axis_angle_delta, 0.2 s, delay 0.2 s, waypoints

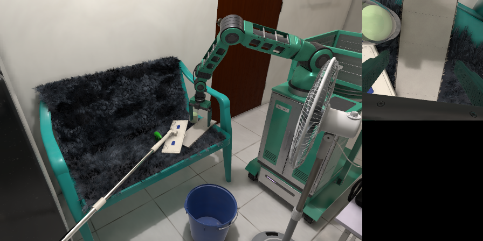R 605 -504 485, -8 -3 -100, -33 95 0, 122. Camera 1495 494 1331, -50 -68 -53, -81 59 0

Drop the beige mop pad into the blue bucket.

position: 0.0 0.0 -0.8; rotation: -0.15 -0.68 0.72 0.1
